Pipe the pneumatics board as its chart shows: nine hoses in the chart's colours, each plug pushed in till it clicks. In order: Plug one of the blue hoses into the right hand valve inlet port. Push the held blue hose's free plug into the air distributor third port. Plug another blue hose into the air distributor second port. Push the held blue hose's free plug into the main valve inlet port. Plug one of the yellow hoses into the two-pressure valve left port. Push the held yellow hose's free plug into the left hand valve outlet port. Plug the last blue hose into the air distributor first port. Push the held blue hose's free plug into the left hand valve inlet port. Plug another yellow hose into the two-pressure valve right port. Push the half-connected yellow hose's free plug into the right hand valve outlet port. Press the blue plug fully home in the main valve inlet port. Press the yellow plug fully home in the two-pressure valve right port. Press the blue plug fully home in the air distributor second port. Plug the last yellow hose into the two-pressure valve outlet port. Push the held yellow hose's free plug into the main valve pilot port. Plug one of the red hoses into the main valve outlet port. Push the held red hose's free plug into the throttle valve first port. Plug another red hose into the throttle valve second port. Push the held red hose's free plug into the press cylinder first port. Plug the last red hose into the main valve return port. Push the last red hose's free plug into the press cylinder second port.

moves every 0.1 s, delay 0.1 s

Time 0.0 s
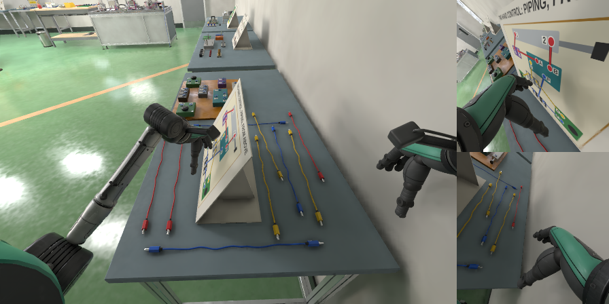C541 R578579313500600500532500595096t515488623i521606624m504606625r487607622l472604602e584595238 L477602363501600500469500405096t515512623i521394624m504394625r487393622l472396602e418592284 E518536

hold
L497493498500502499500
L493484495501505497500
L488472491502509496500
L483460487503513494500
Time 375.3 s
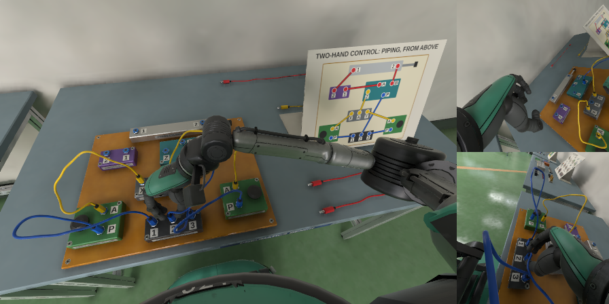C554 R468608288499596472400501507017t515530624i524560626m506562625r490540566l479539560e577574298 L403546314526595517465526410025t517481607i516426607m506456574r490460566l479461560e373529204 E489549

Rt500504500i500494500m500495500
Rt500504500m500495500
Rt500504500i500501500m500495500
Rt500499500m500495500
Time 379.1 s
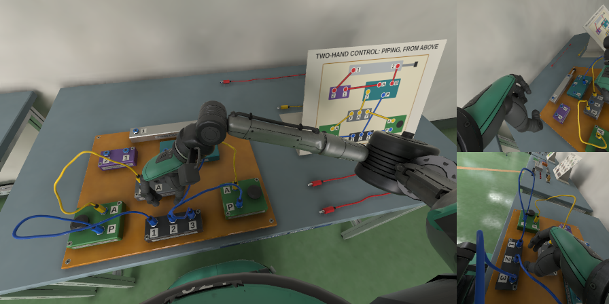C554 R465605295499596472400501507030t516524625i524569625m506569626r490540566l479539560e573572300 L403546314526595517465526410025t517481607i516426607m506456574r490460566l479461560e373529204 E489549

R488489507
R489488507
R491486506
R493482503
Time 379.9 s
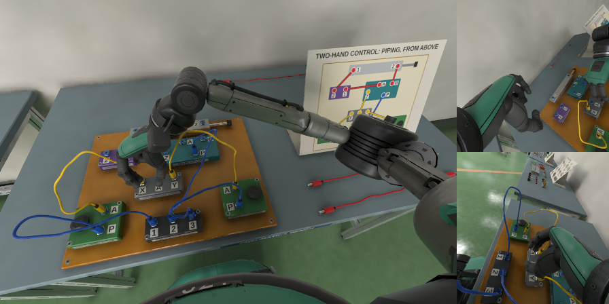C554 R458592300499596473400501507029t515525624i524569625m506569626r490540566l479539560e564567306 L403546314526595517465526410025t517481607i516426607m506456574r490460566l479461560e373529204 E489549

R499495500
R500498500
hold
hold
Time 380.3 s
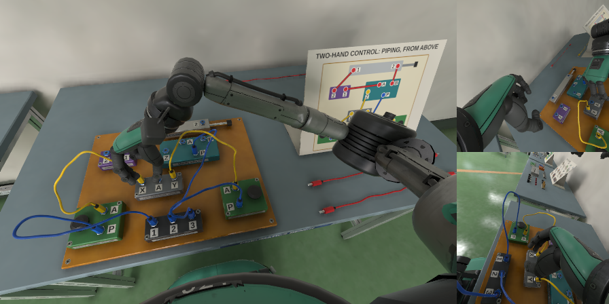C554 R457590300499596473400501507029t515525624i524569625m506569626r490540566l479539560e563567307 L403546314526595517465526410025t517481607i516426607m506456574r490460566l479461560e373529204 E489549

hold
R500494500
R500486500
R500477499e498488506
R501470499e497485508
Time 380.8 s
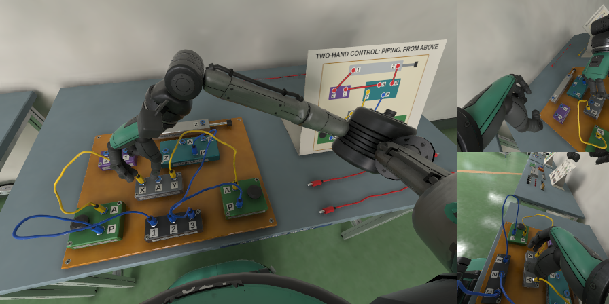C554 R457586300499596473400501507029t515525624i524569625m506569626r490540566l479539560e563565307 L403546314526595517465526410025t517481607i516426607m506456574r490460566l479461560e373529204 E489549

R500465500
R500465499
R500465499500499500500
R500467499
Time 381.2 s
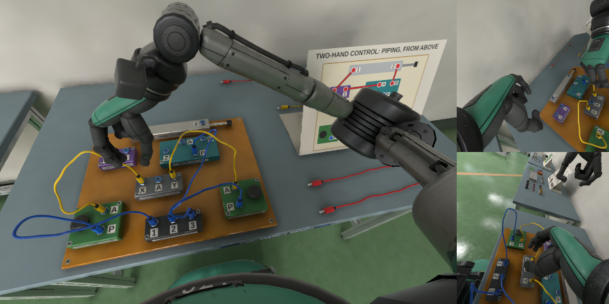C554 R457571300499596473400501507029t515525624i524569625m506569626r490540566l479539560e560559311 L403546314526595517465525410025t517481607i516426607m506456574r490460566l479461560e373529204 E489549

R500474500
R500483500
R500491500
hold
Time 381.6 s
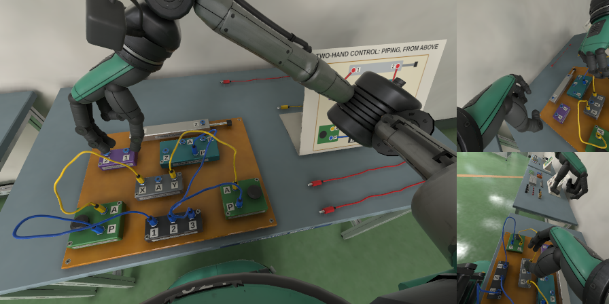C554 R457561300499596473400501507029t515525624i524569625m506569626r490540566l479539560e557554313 L403546314526595517465526410025t517481607i516426607m506456574r490460566l479461560e373529204 E489549

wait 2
Rt500499501i500502501m500499499
Rt500491502i499511503m499491494
Rt500478502i497524502m499478477
Rt500470499i495530498m500477462
Rt501472497i495525496m502486462
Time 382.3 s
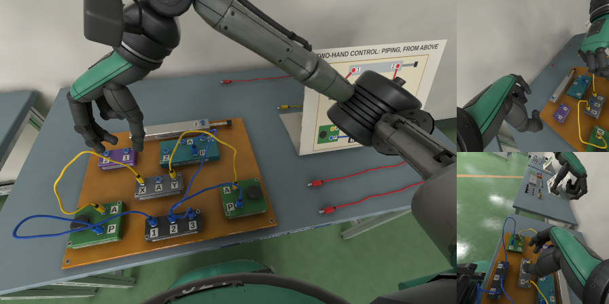C554 R457561300499596473400501507039t515516626i523581628m504558617r490540566l479539560e557553313 L403546314526595517465526410025t517481607i516426607m506456574r490460566l479461560e373529204 E489549

Ri494514496m501497475
Rt500492498m500499490
Rm500499494
hold
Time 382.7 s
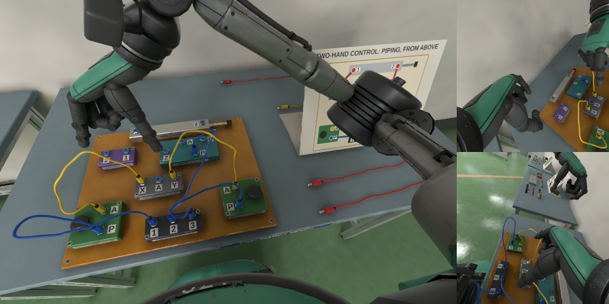C554 R457561300499596473400501507070t515489623i516604624m506544578r490540566l479539560e557553313 L403546314526595517465526410025t517481607i516426607m506456574r490460566l479461560e373529204 E489549

Rm500500497
Lt500501502i500498504m500500502
Lt501506510i500490513m499498516
Lt501516516i503479517m499485536
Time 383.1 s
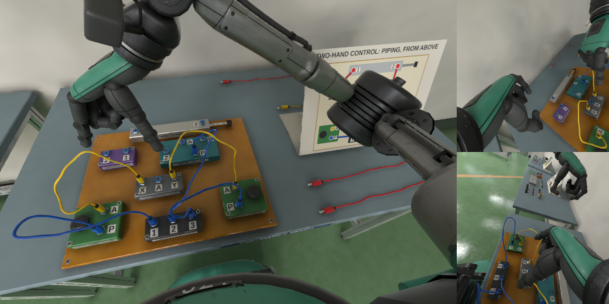C554 R457561300499596473400501507070t515488623i515603625m506544574r490540566l479539560e557553313 L403546314526595517465526410026t517481608i516425610m506456576r490460566l479461560e373529204 E489549

Lt499526514i507473512m500453546
Lt500524507i507480504m501442533
Lm501458514
Lt499506499m501478501
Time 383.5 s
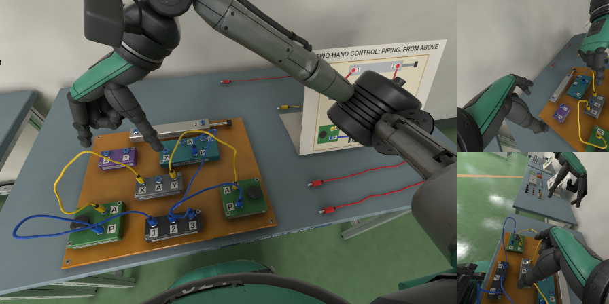C554 R457561300499596473400501507070t515488623i515603625m506544574r490540566l479539560e557553313 L403546314526595517465526410092t517508624i523395625m506407626r490460566l479461560e373529204 E489549

Lm500492499
hold
Lm500498500
R503499500t500508502i500496501 Lt499497501i500506501m500505500
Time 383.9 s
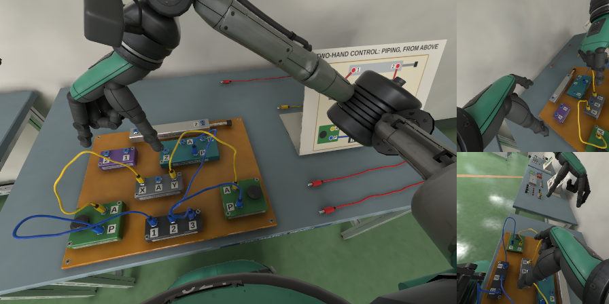C554 R457561300499596473400501507070t515488623i515603625m506544574r490540566l479539560e557553313 L403546314526595517465526410096t516512623i523394624m506394625r490460566l479461560e373529204 E489549

R513498500t500514502i500490501 Lt499491501i500512501m500511500
R526498500500499499500t500515500i500489500 Lt499489501i500514501m500512500
R539497500501498498500t500510497 Lt500488500i500511500m500513500
R548495501501497497500t500508492i500492491 Lt500489500i500511500m500512501
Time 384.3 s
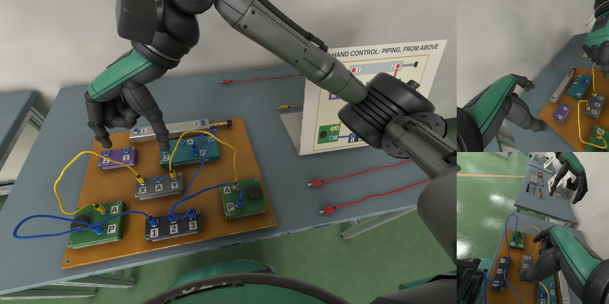C554 R465561300500596473400502506050t515503625i515591626m506544574r490540566l479539560e562554312 L403546314526595517465526410080t515502625i523408626m506405625r490460566l479461560e373529204 E489549

R552495501501497496500t500511484i500489483 Lt500489500i500511500m500512500
R553496501501497496500t501510485i501489483 Lt500487500i500511500m500512500
R553496501501497496500t501510489i501491490e542493485 Lt500489500i500511500m500512500
R552495501501497496500t501511496i501490497 Lt500490500i500510500m500511500
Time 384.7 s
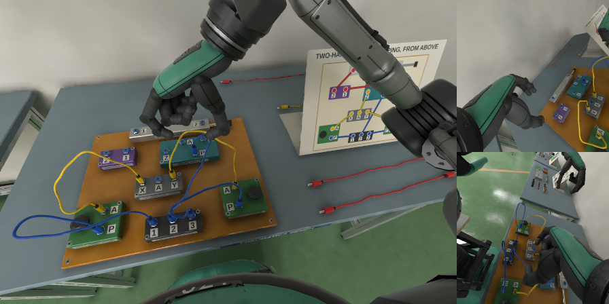C554 R488559300506597476400507502030t516515609i516578609m506544574r490540566l479539560e579554308 L403546314526595517465526410051t515488625i523421626m506421625r490460566l479461560e373529204 E489549

R552495501501496496500t501510499i501488500 Lt500491500i500506500m500505500
R552495501501496496500t501510500i501489500 Lt500501500i500502500
R553495501501497496500i501495500 Lt500496499i500504499m500504499r500500499l500500499
R553495502501497496500i500497500 Lt500498500i500501500m500502500r500500501l501500500
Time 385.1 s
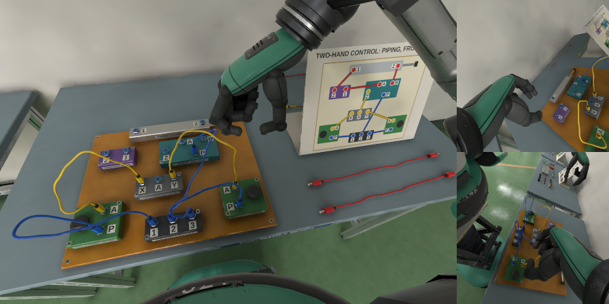C554 R511557301512597478401512498012t517527607i517565608m506543574r490540566l479539560e597550298 L403545314526595517465526410037t515481625i523429626m506428625r490460566l479461560e373529204 E489549

R552496501501497496500t500501500i500499500 Lt500497500i500502500m500501500r500499500
R552496501501497496500t500496499i501495499m500500499r500500499l500500499 Lt500501500i500499500r500500501
R552495502501497496500t500499500i500499500m500501500r500501500l500500501 Lt500499500
R553495502502497496500t500500499i500499499m500501500l500500501 Lt500498500
